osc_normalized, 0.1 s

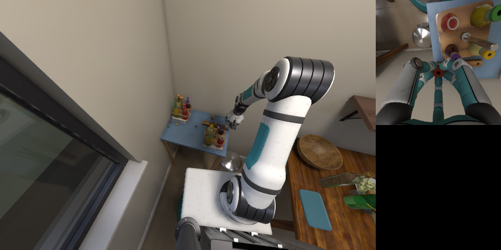R 539 -62 190, 0 -1 -100, 94 35 0, 21, tips 0 -18 146, 17 -6 145, 10 15 145, -10 15 145, -17 -6 145. Base. Camera 13 194 945, 55 6 -83, 10 -99 0

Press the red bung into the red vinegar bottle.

[-0.101, 0.059, 0.039, 0.012, 0.002, 0.057, 0.92, 0.000, 0.000, 0.000, 0.000, 0.000, 0.000, 0.000, 0.000, 0.000, 0.000, 0.000, 0.000, 0.000, 0.000, 0.000, 0.000, 0.000, 0.000]
